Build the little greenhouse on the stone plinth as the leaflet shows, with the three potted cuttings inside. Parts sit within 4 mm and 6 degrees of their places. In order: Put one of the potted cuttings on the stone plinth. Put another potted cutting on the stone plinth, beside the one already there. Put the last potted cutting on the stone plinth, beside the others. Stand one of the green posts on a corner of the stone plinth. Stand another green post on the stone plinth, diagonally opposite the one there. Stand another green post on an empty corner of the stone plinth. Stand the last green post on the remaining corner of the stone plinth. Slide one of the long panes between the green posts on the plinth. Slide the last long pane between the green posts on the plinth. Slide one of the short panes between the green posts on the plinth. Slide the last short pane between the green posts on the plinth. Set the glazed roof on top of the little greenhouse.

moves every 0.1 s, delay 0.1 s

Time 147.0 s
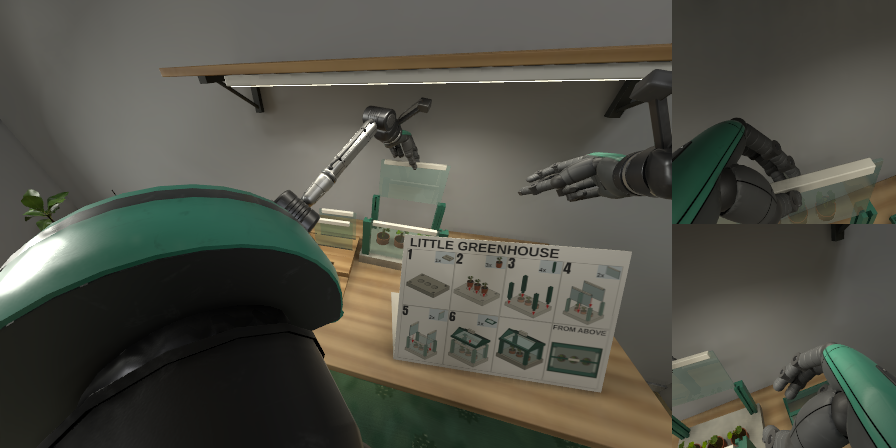C536 R596553348454567558578500562035t515522624i524572625m506572625r490540566l479539559e589533220 L561569419548588495471510405008t515467625i524445626m506443626r490457556l478459552e475566344 E560535

L500504500m500503498
hold
hold
L500495500
L500489500
L500489500
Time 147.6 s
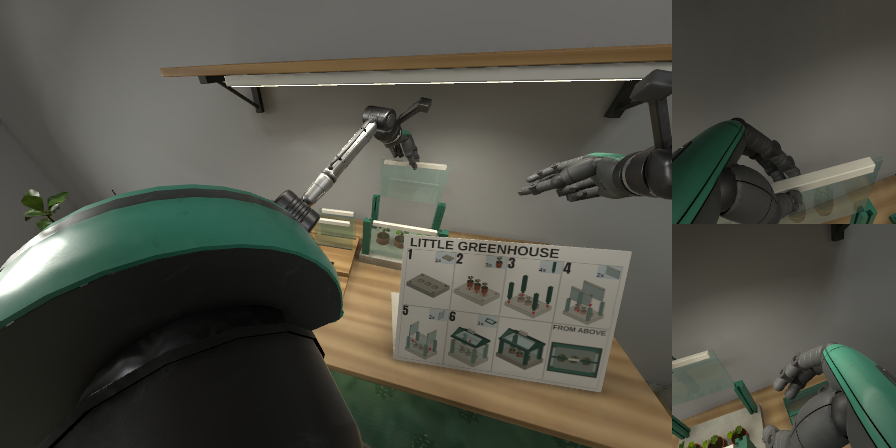C536 R595553348454567558578500562035t515522624i524572625m506572625r490540566l479539559e589533220 L561568419548588495471510405008t516467625i524445626m506443625r490457556l478459552e476565344 E560535

L500494499
hold
hold
L500502500499498500500
L500504500498496500500
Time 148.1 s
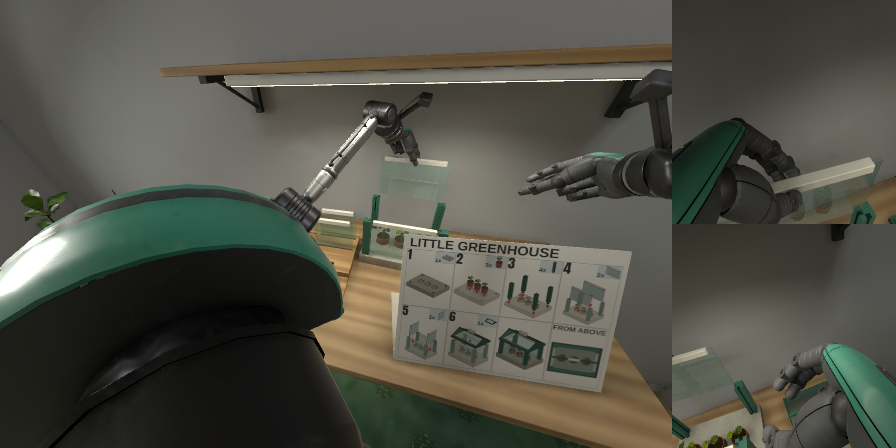C536 R595553348454567558578500562035t515522624i524572625m506572625r490540566l479539559e589533220 L561567419548588495472510404008t516467625i524445626m506443625r490457556l478459552e476564344 E560535

L500504499498497500500
hold
hold
hold
hold
